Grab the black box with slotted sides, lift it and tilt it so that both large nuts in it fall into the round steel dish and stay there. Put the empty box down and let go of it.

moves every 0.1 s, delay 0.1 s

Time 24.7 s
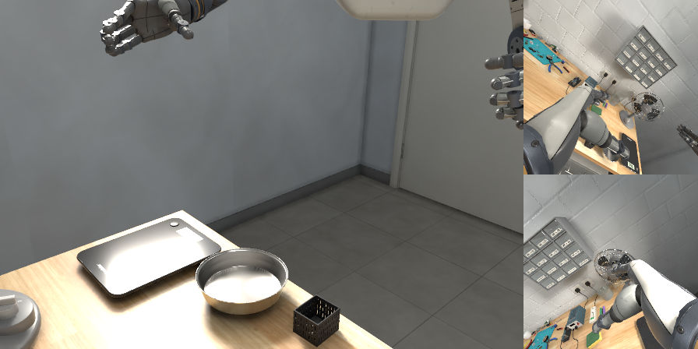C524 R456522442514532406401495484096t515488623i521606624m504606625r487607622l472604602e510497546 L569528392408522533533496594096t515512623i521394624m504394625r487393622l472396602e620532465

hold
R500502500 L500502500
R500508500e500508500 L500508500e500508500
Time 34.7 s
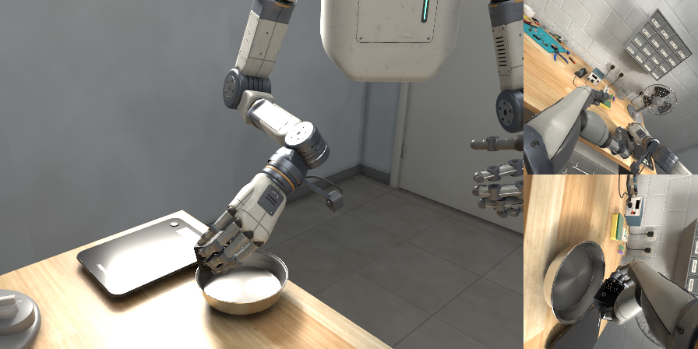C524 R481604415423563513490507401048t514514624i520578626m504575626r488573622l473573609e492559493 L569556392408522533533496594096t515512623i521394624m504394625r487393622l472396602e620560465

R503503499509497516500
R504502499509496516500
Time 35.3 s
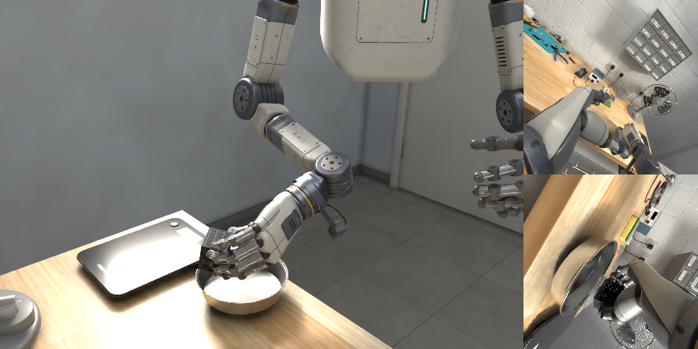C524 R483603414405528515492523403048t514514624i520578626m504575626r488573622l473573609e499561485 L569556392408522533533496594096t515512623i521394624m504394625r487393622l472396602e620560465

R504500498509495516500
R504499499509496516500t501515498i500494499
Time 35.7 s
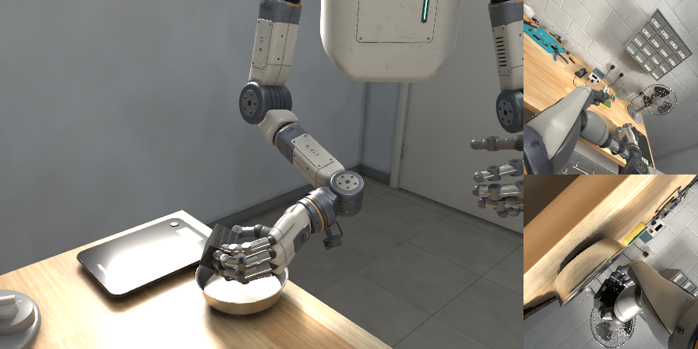C524 R485602413401502510491534406048t515514624i520578625m504575626r488573622l473573609e501561480 L569556392408522533533496594096t515512623i521394624m504394625r487393622l472396602e620560465

R502494499508496516500
R503493499509496516500
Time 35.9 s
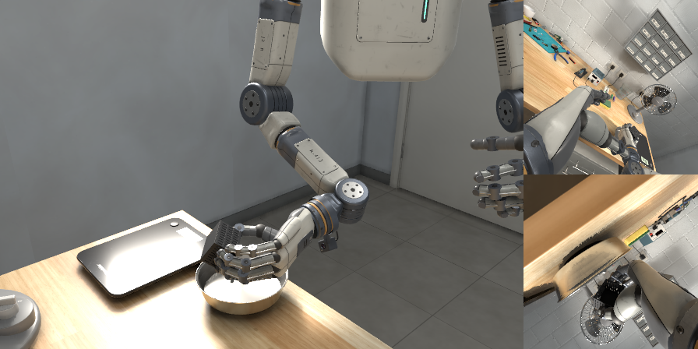C524 R485600412401490507490539408048t515514624i520578625m504575626r488573622l473573609e502561478 L569556392408522533533496594096t515512623i521394624m504394625r487393622l472396602e620560465

R503493499509496516500
R502493500509496515500
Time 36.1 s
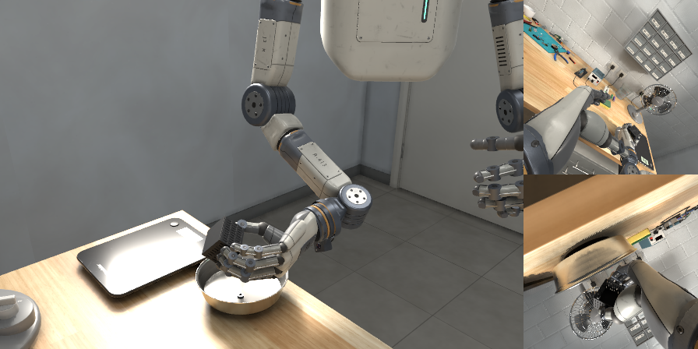C524 R486598412403478503487544411048t515514624i520578625m504575626r488573622l473573609e503561477 L569556392408522533533496594096t515512623i521394624m504394625r487393622l472396602e620560465

R502493500509495516500
R502493500508495516500
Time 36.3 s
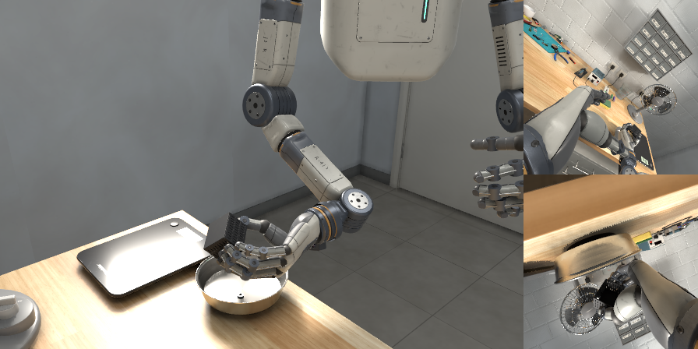C524 R486596412406466497485548414048t515514624i520578625m504575626r488573622l473573609e503561476 L569556392408522533533496594096t515512623i521394624m504394625r487393622l472396602e620560465

R502493500508496516500
R501494500507497513500
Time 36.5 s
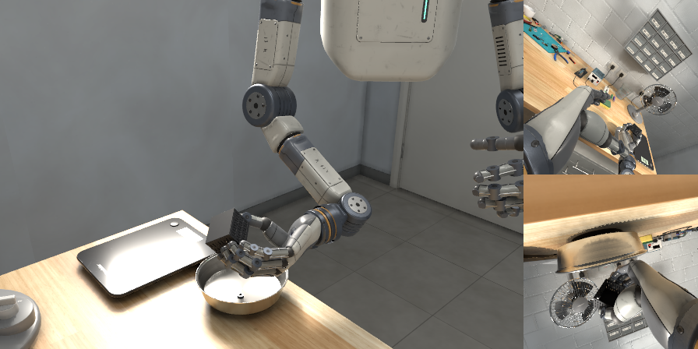C524 R487594412411455492482552416048t515514624i520578625m504575626r488573622l473573609e503561476 L569556392408522533533496594096t515512623i521394624m504394625r487393622l472396602e620560465

R501495500506498510500
hold
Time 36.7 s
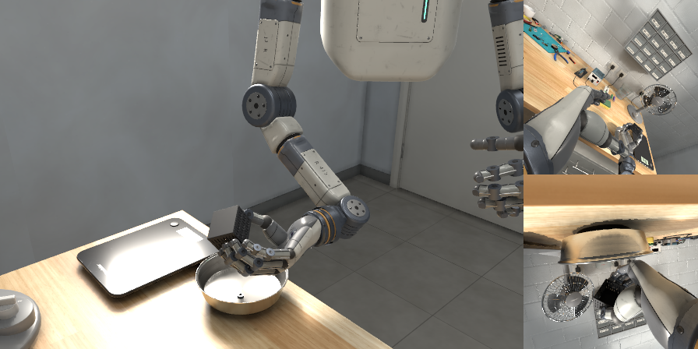C524 R487593411415449488479554419048t515514624i520578625m504575626r488573622l473573609e503561476 L569556392408522533533496594096t515512623i521394624m504394625r487393622l472396602e620560465

R500499500501499502500
hold
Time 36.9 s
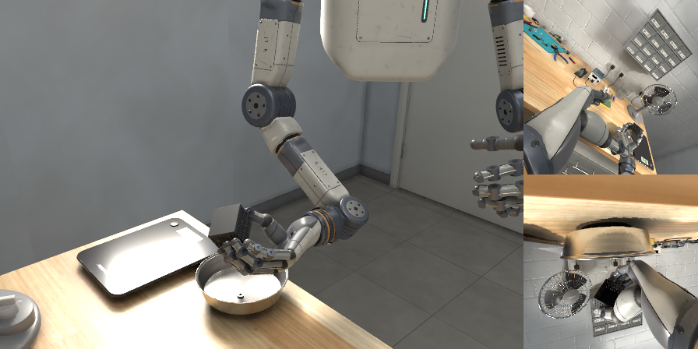C524 R488592411416448487479555419048t515514624i520578625m504575626r488573622l473573609e503561476 L569556392408522533533496594096t515512623i521394624m504394625r487393622l472396602e620560465

hold
hold
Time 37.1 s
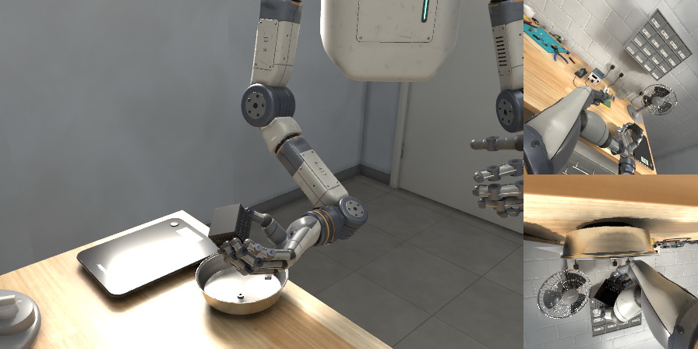C524 R488592411416448487479555419048t515514624i520578625m504575626r488573622l473573609e503561476 L569556392408522533533496594096t515512623i521394624m504394625r487393622l472396602e620560465

hold
R501499499498501496500
